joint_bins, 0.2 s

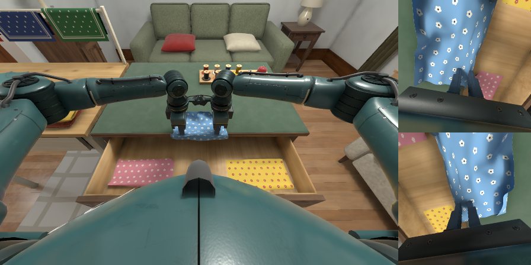R joints 81 24 -95 91 82 -81 -22, 467 -71 793, 0 0 -100, 100 0 0, 14. L joints 81 24 -94 91 81 -82 -21, 466 68 793, 0 0 -100, -100 0 0, 15. Torso joints 318. Base. Head 0 52. Camera 104 0 1239, 62 0 -79, 0 -100 0

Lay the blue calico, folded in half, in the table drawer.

128 128 128 128 128 128 128 32 128 128 128 128 128 128 128 35 128 128 128 128 128 128
